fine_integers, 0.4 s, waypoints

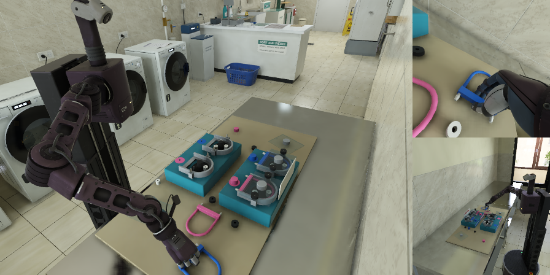R 474 -471 24, 12 17 -98, 81 -58 0, 11, tips 13 25 104, 20 49 106, 5 49 105, -8 34 55, -18 32 49. Base. Camera 605 -854 691, -15 82 -55, 99 15 -5
47405,-47086,2423,-27010,-13845,-2844,1124,1285,2473,10437,2002,4852,10565,549,4862,10543,-840,3414,5506,-1789,3231,4948,0,0,0

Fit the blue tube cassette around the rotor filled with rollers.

47474,-46991,3129,-27005,-13842,-2846,0,1367,3612,10088,1870,4327,10335,487,4345,10314,-836,3412,5097,-1641,3233,4599,5,14,2
